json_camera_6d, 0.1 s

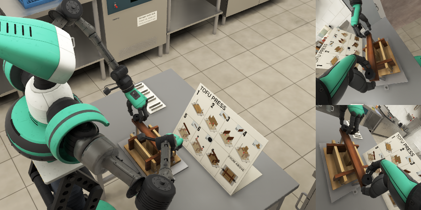R 43 201 1579, -1 71 70, 29 -67 68, 45, tips 15 16 125, 24 77 125, 6 77 125, -10 40 66, -21 39 60. L -97 53 1727, -1 71 71, -78 -45 44, 45, tips 15 -17 125, 24 -77 126, 7 -77 125, -10 -40 66, -22 -39 60. Base. Camera 1409, 1 -71 -70
{"right": {"position": [0.043, 0.201, 1.579], "rotation": [-0.956, -0.215, 0.200, 0.293, -0.669, 0.683], "gripper": 0.045, "thumb": [0.015, 0.016, 0.125], "index": [0.024, 0.077, 0.125], "middle": [0.006, 0.077, 0.125], "ring": [-0.010, 0.040, 0.066], "little": [-0.021, 0.039, 0.060]}, "left": {"position": [-0.097, 0.053, 1.727], "rotation": [-0.628, 0.548, -0.552, -0.778, -0.450, 0.439], "gripper": 0.045, "thumb": [0.015, -0.017, 0.125], "index": [0.024, -0.077, 0.126], "middle": [0.007, -0.077, 0.125], "ring": [-0.010, -0.040, 0.066], "little": [-0.022, -0.039, 0.060]}, "base": [0.000, 0.000, 0.000]}

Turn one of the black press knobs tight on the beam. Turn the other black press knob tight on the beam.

{"right": {"position": [0.044, 0.200, 1.578], "rotation": [-0.980, -0.151, 0.133, 0.200, -0.692, 0.694], "gripper": 0.046, "thumb": [0.015, 0.016, 0.125], "index": [0.024, 0.077, 0.125], "middle": [0.006, 0.077, 0.125], "ring": [-0.010, 0.041, 0.065], "little": [-0.021, 0.039, 0.060]}, "left": {"position": [-0.098, 0.054, 1.727], "rotation": [-0.551, 0.580, -0.601, -0.835, -0.397, 0.382], "gripper": 0.045, "thumb": [0.015, -0.017, 0.125], "index": [0.024, -0.077, 0.125], "middle": [0.007, -0.077, 0.125], "ring": [-0.010, -0.040, 0.065], "little": [-0.021, -0.039, 0.060]}, "base": [0.000, 0.000, 0.000]}
